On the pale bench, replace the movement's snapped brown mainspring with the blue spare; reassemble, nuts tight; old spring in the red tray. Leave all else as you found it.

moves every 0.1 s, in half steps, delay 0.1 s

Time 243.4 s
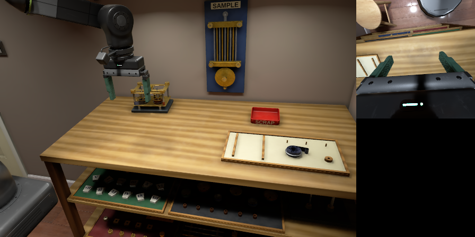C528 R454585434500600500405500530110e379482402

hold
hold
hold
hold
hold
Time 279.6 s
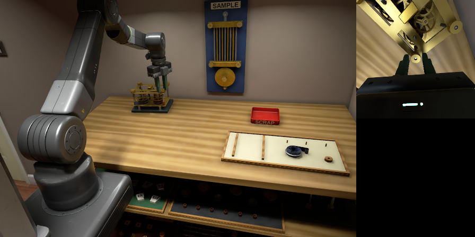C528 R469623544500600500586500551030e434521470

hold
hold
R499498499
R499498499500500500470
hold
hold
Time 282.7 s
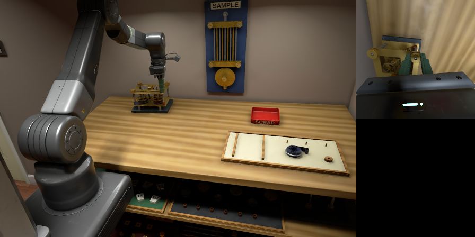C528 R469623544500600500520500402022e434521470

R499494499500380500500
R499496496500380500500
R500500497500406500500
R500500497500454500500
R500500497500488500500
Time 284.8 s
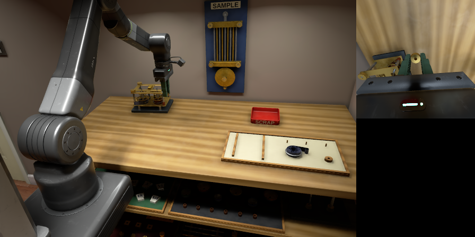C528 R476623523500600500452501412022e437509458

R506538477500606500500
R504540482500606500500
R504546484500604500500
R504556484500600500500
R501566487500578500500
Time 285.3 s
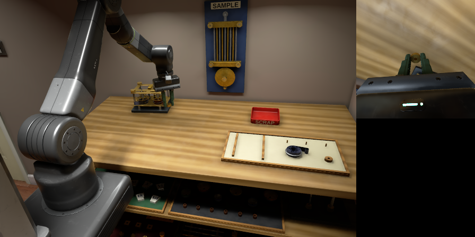C528 R477635518500600500400500491022e440514462

R500568492500544500500
R500558497500518500500
R500540497
R499524499
R499512499
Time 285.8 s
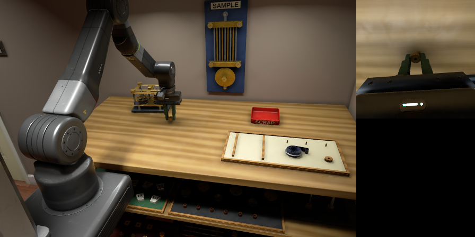C528 R478650516500600499402500520022e443521467

R499504499
hold
hold
R499500499500500500512
hold
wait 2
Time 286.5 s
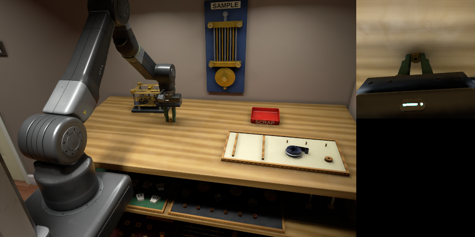C528 R478651516500600500402500520035e443522468

hold
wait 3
R500488497
R499476499
R499454501501504499500
R496434504500510500500
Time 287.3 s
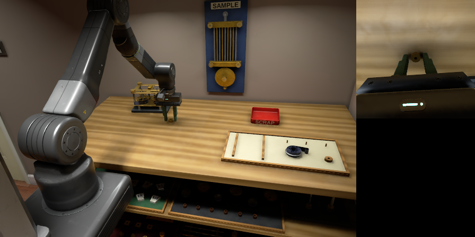C528 R478648516500600500402500521034e442519466

R489412511500528500500
R480398525500550500500
R469400542500576500500
R460412559500594500500
R450430572500602500500
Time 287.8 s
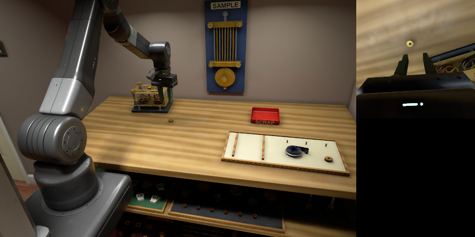C528 R473624524500600500421500562034e435510459

R446444579501604501500
R440460585501604501500
R439470589500604500500
R437484590500606500500
R436492592503604500500
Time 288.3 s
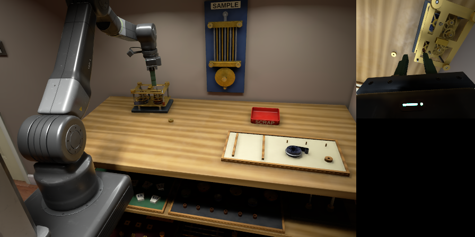C528 R457612547500600499506501600034e426518469

R434502593503592500500
R436510592500578500500
R444520580500552500500
R456524563503528500500
R471520542503512500500
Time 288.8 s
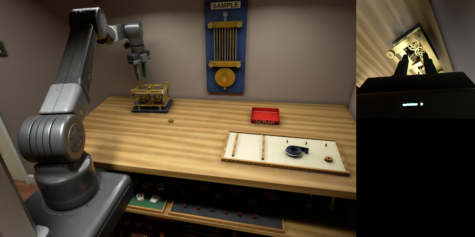C528 R441615571501600499568500574034e419539483

R483516525
R494512511
R497508503
hold
R500500497
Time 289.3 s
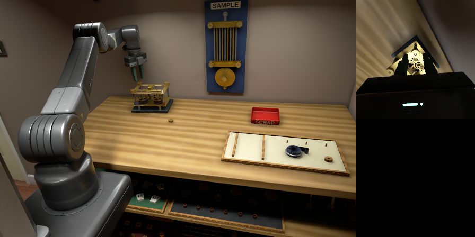C528 R437619576500600500570500571034e417545486

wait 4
R503498497
hold
hold
hold
R500508497
R499516496
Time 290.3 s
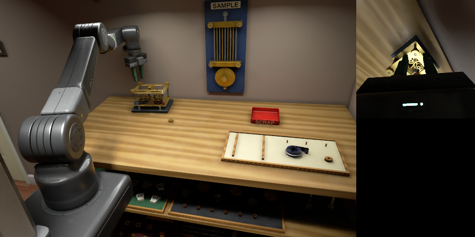C528 R438619576500600500570500572034e418546486

R499522496
R500520497
R501516499
R501508499
hold
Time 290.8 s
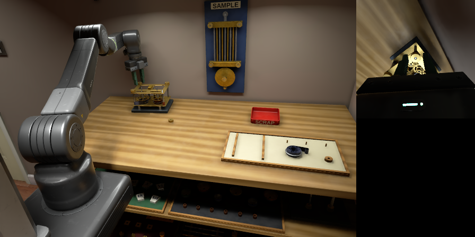C528 R438624576500600500570500572034e418547487

hold
R501498496500500500466
hold
R500498497
hold
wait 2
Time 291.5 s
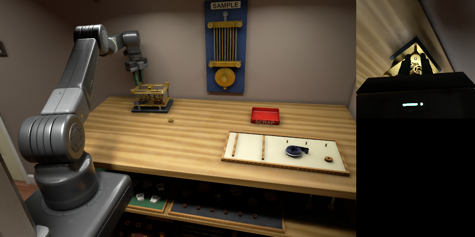C528 R438625576500600500570500572023e418547487

R501498499500492500500
R501498499500452500500
R500498497500408500500
R500498497500386500500
R500498497500384500500
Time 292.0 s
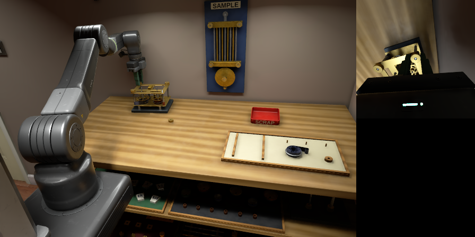C528 R438624576501600500521500598022e418547487

R500498497500384500500
R500498497500382500500
R500498497500382500500
R500498497500382500500
R501498496500382500500
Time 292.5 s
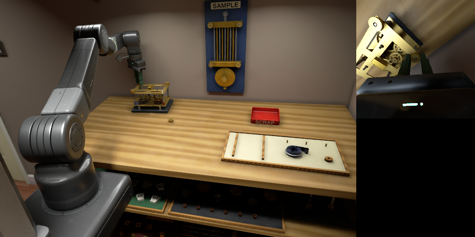C528 R438624576500600501423500564022e418547487

R501498496499384499500
R501498496499384499500
R501498496499382499500
R501498496499382499500
R501498496499382499500
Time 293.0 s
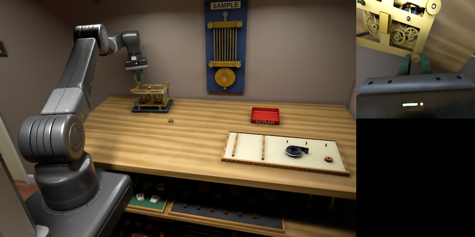C528 R437624576500600500408500462022e418547487

R501498496499384499500
R501498496500384500500
R501498496500382500500
R503498497500382500500
R503498497500382500500
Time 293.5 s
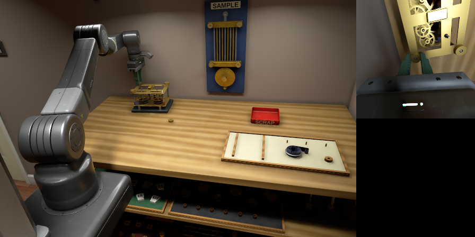C528 R437624576500600500491500400022e418547487

R503498497500390500500
R503498497500432500500
R503498497500476500500
hold
hold
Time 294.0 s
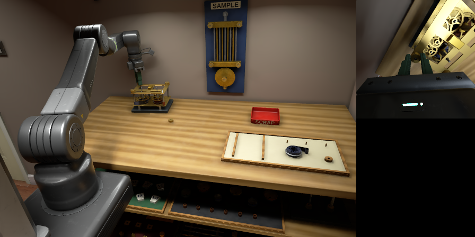C528 R437624576500600500543500409022e418547487

R503498497501500499510
R503498497501500499508
hold
R501498499500502500500
R501498499500508500500
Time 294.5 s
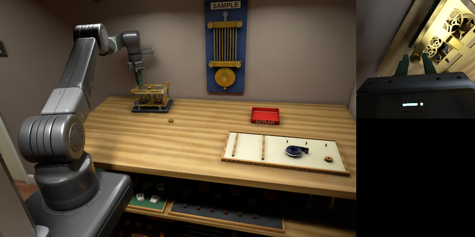C528 R438624576500600500543500409032e418547487

R500498497500546500500
R500498497500584500500
R500498497500604500500
R500498497500608500500
R500498497500608500500
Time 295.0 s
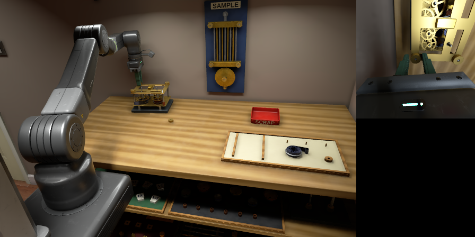C528 R438624576500600500472500404030e418547487

R500498497500608500500
R500498497500608500500
R500498497501608501500
R500498497501608501500
R500498497500608500500
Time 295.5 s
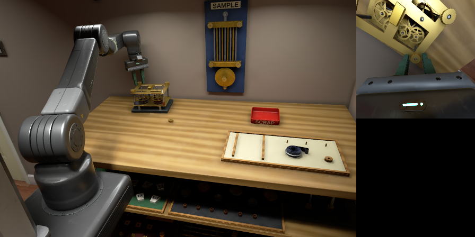C528 R438624576500600500404500472030e418547487

R500498497500606500500
R500498497500606500500
R501498499500608500500
R501498499500608500500
R500498497500608500500
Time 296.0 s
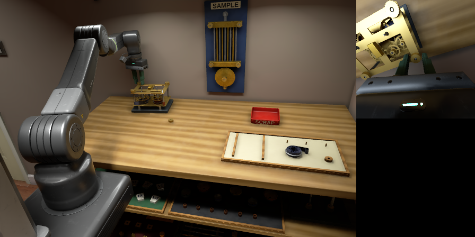C528 R438624576500600500424500565030e418547487

R500496497501608499500
R500498497501608499500
R500498497501600501500
R500498497501564501500
hold
